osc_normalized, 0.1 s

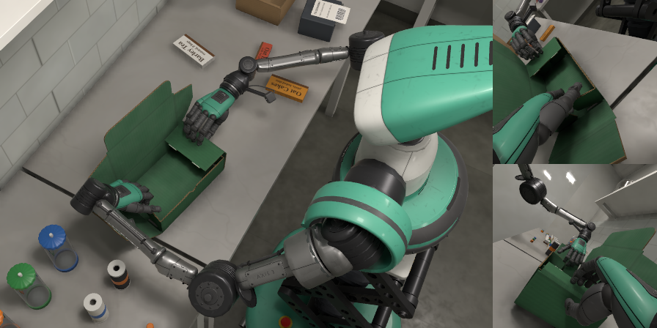R 479 -5 88, 10 61 -78, 14 77 62, 30, tips 15 30 123, 21 72 125, 4 78 124, -13 82 121, -27 84 109. L 532 275 63, 7 14 -99, 20 97 15, 0, tips 65 -96 80, 23 -80 105, 4 -84 111, -13 -78 105, -32 -69 91. Base. Camera 70 706 1321, 19 -48 -85, -89 -46 6

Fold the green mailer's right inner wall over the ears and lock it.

[0.001, 0.000, -0.005, -0.009, -0.001, 0.001, 0.55, -0.007, -0.037, 0.006, 0.000, 0.019, 0.000, 0.000, 0.006, -0.001, 0.000, -0.031, 0.000, 0.000, -0.031, 0.000, 0.000, 0.000, 0.000, 0.000, 0.000, 0.000, 1.00, 0.000, 0.000, 0.000, 0.000, 0.000, 0.000, 0.007, 0.003, -0.001, 0.000, 0.000, 0.000, 0.000, 0.000, 0.000, 0.000, 0.000, 0.000]
